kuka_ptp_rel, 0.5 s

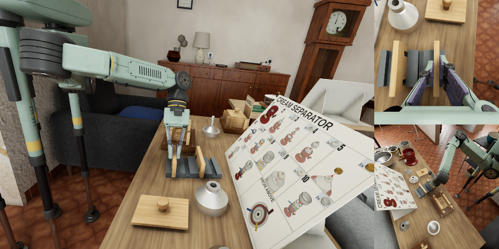R joints 73 108 -93 117 -100 97 125, 661 -230 59, 6 -51 -86, -99 -13 0, 11. Torso joints 541. Base. Camera 692 -746 368, 0 93 -37, 99 4 10

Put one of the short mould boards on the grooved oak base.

PTP_REL {A1 1.06, A2 5.55, A3 8.14, A4 -2.13, A5 7.09, A6 3.84, A7 -4.57}
GRIP(0.5)
